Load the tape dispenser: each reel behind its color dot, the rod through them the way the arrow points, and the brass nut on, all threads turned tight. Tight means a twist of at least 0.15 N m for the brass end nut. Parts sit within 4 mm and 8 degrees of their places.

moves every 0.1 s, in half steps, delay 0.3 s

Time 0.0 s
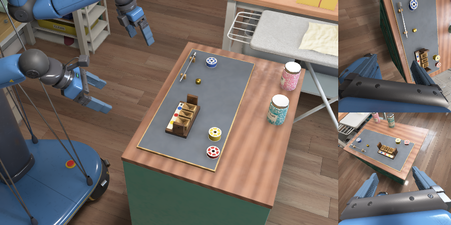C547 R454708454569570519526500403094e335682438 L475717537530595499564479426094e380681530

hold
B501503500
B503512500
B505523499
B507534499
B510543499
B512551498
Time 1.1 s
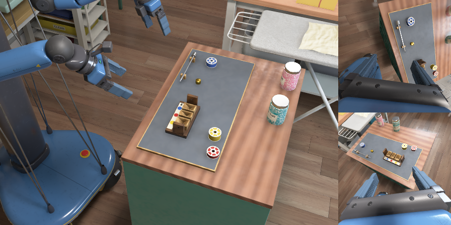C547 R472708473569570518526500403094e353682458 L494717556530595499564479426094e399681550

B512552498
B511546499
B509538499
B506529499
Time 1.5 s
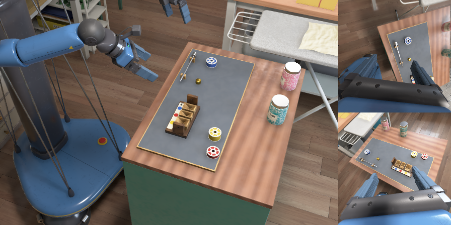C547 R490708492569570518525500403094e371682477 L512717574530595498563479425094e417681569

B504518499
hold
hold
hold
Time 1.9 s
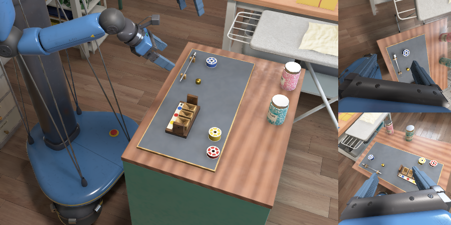C547 R500708502569571517525500403094e380682487 L523717584530595498563479425094e427681579

hold
hold
hold
hold
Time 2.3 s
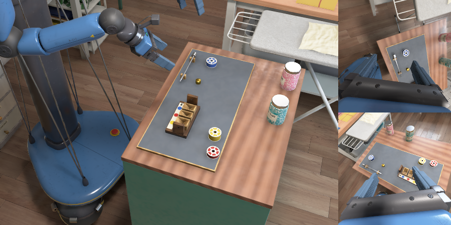C547 R498708500569570518525500403094e380682487 L521717582530595499563479425094e427681578

hold
hold
hold
hold
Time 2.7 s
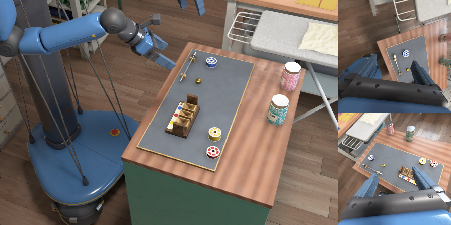C547 R499708501569570518525500403094e380682487 L522717584530595498563479425094e427681579

R501508502e500508500 L501508502e500508500
R501520502e500520500 L501520502e500520500
R500532500e500534500 L500534500e500534500
R499544498e500540500 L499544498e498540501
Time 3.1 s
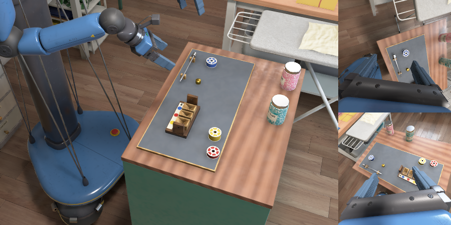C547 R499708501569570518525500403094e380682487 L522718583530595499563479425094e427681579

R499554498e497542499 L499552498e497542499
R500548500e498542501 L500546500e498542501
R500542500e500542500 L500542500e500542500
R500538500e500542500 L500540500e500542500
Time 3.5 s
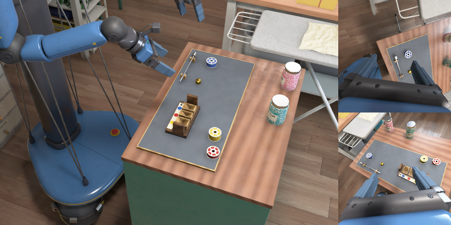C547 R499717501569570518525500403094e380688487 L522726583530595499563479425094e427687579

R500538500e500542500 L500540500e500542500
R500540500e500540500 L500540500e500540500
R500538500e500540500 L500538500e500540500
R498540501e500540500 L500538500e500540500
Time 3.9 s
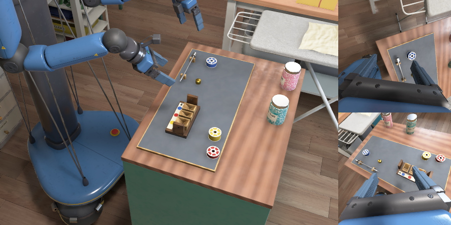C547 R499726501569570518525500403094e380698487 L522736583530595499563479425094e427697579

R500538500e500540500 L500538500e500540500
R500536500e500540500 L500536500e500540500
R500528500e503540501 L498528501e503540501
R500516500e503528501 L500516500e503528501
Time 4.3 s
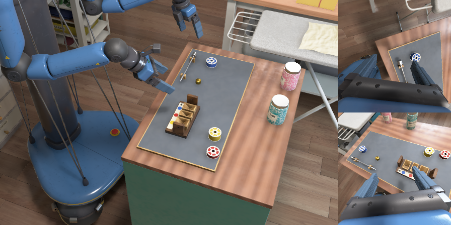C547 R499736501569570518525500403094e380707487 L522745583530595499563479425094e427706579

hold
L500500500
hold
hold
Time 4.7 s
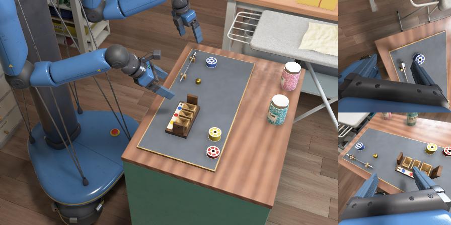C547 R499740501569570518525500403094e380715487 L522750583530595499563479425094e427714579

hold
R507500514500496500460
R520502533499490503460
R534510552499488503460
R543520565499486503500
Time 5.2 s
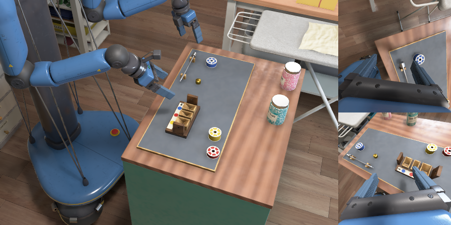C547 R500740502569570518526500403094e381714487 L522750583530595499563479425094e427714579

R551526575499484503460
R554530576500486504470
R551534570500486504500
R546534562499488503500
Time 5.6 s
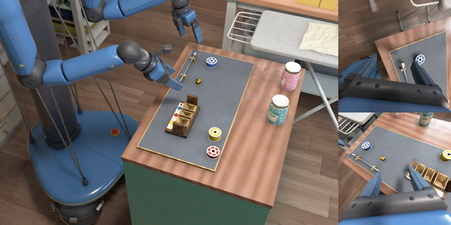C547 R509744516565572525536500407061e393714489 L522750583530595499563479425094e427714579

R535530545498490501500
R523522526498494501500
R510512511
R503504501500498500500
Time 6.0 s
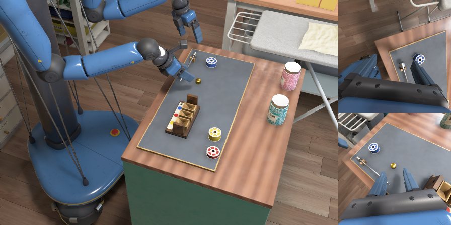C547 R519751528561574529543500410045e404712492 L522750583530595499563479425094e427714579

hold
hold
hold
R512514505
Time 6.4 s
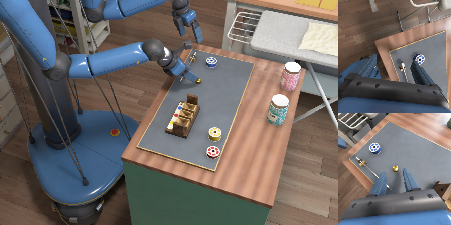C547 R521753530560574531546500411045e408711493 L522750583530595499563479425094e427714579

R523526510
R530532514
R528534515
R523528513500502500500
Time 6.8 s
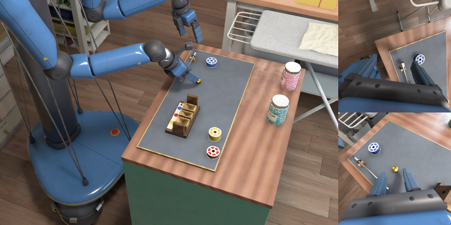C547 R523756531560574531546500411045e411710494 L522750583530595499563479425094e427714579

R517518507
R508510503
hold
hold
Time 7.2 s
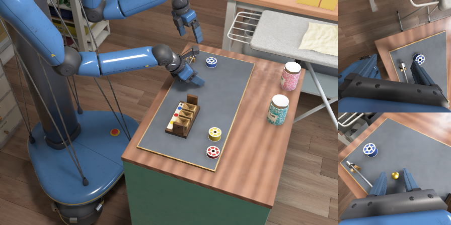C547 R529763534560574530545500411045e417708496 L522750583530595499563479425094e427714579

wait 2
R500500500500500500460
R500500500500500500460
R500500500500500500460
R500500500500500500465
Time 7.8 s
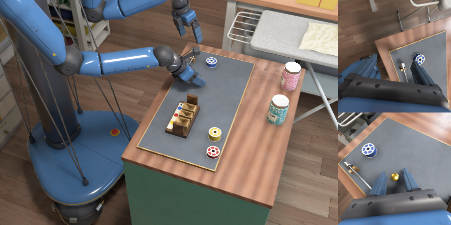C547 R529763534560574530545500411045e417708496 L522750583530595499563479425094e427714579

hold
hold
hold
hold
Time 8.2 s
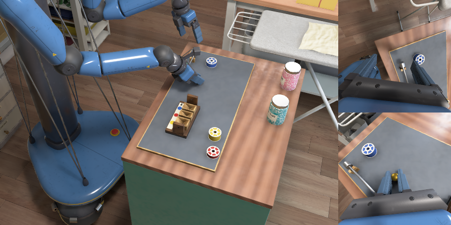C547 R529763534560574530545500411020e418708496 L522750583530595499563479425094e427714579

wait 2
R499488498500498500500
R496466493497496499500
R491450478486482496500 L500494496497494499468
R485440458470462491500 L501484488495482498500
R479438439458442484500 L502476465491468496500
R473444419450428479500 L504472435486454494500
R469452408449422477500 L504474410480448492500
